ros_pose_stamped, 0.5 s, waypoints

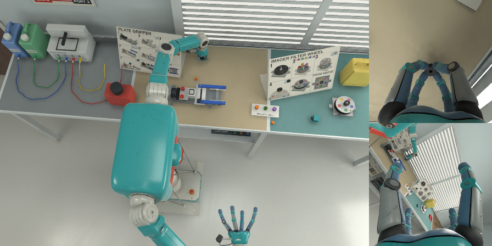R 420 -233 531, -10 99 -7, 92 12 36, 126, tips 0 -73 123, 72 0 123, 0 72 123, -72 0 123. L 194 763 37, 1 2 -100, -86 50 0, 17, tips 0 15 123, 14 0 123, 0 -16 123, -16 0 123. Base. Camera 290 -315 1814, -9 32 -94, 99 10 -6
right_pose: {position: {x: 0.4198, y: -0.2329, z: 0.5315}, orientation: {x: -0.382, y: -0.626, z: -0.542, w: 0.411}}
right_gripper: {position: 0.1261}
right_thumb: {thumb_x: 0.0000, thumb_y: -0.0726, thumb_z: 0.1232}
right_index: {index_x: 0.0724, index_y: 0.0000, index_z: 0.1233}
right_middle: {middle_x: 0.0000, middle_y: 0.0724, middle_z: 0.1233}
right_ring: {ring_x: -0.0724, ring_y: 0.0000, ring_z: 0.1233}
left_pose: {position: {x: 0.1942, y: 0.7633, z: 0.0370}, orientation: {x: -0.499, y: 0.867, z: 0.006, w: 0.007}}
left_gripper: {position: 0.0172}
left_thumb: {thumb_x: 0.0000, thumb_y: 0.0150, thumb_z: 0.1228}
left_index: {index_x: 0.0144, index_y: 0.0000, index_z: 0.1232}
left_middle: {middle_x: 0.0000, middle_y: -0.0156, middle_z: 0.1228}
left_ring: {ring_x: -0.0162, ring_y: 0.0000, ring_z: 0.1229}
base: {forward: 0.0000, left: 0.0000, turn_left: 0.000}

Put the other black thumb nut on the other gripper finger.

right_pose: {position: {x: 0.4195, y: -0.2331, z: 0.5315}, orientation: {x: -0.382, y: -0.626, z: -0.542, w: 0.411}}
left_pose: {position: {x: 0.2305, y: 0.6358, z: 0.0792}, orientation: {x: -0.470, y: 0.866, z: 0.076, w: 0.154}}
left_gripper: {position: 0.0024}
left_thumb: {thumb_x: 0.0000, thumb_y: -0.0009, thumb_z: 0.1137}
left_index: {index_x: -0.0099, index_y: 0.0000, index_z: 0.1078}
left_middle: {middle_x: 0.0000, middle_y: 0.0076, middle_z: 0.1085}
left_ring: {ring_x: 0.0068, ring_y: 0.0000, ring_z: 0.1090}
base: {forward: 0.0000, left: 0.0000, turn_left: -0.001}
